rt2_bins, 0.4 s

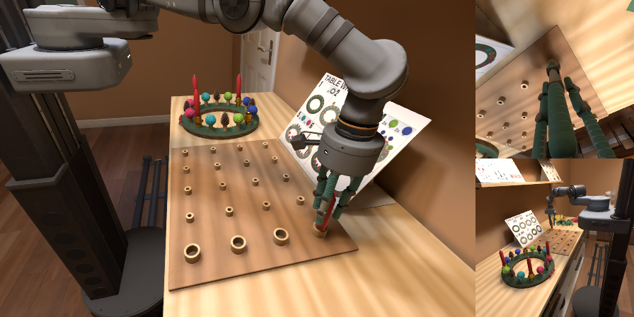R 588 -380 83, -1 0 -100, 14 -99 0, 38. Base. Camera 309 -669 457, 20 80 -56, 97 -23 3

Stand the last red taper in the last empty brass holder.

0 129 128 124 128 128 128 178 128 128 128
